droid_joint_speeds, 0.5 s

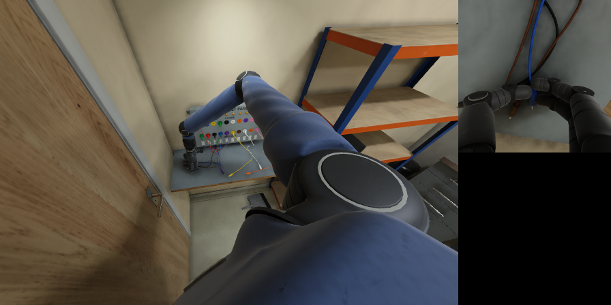R joints 85 40 -125 81 -48 3 -24, 802 -362 10, 2 6 -100, -92 39 1, 0, tips 0 -16 157, 15 3 159, -15 11 160. Torso joints 917. Base. Head -44 46. Camera 117 -64 913, 49 -48 -73, -70 -72 0

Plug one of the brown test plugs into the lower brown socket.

[-0.03, 0.21, 0.12, 0.43, -0.12, -0.25, -0.55, 1.00, 0.000, -0.001, 0.000, 0.000, 0.000, 0.001, 0.000, -0.001, 0.001, 0.008, 0.000, 0.000, 0.002, 0.00, 0.00]
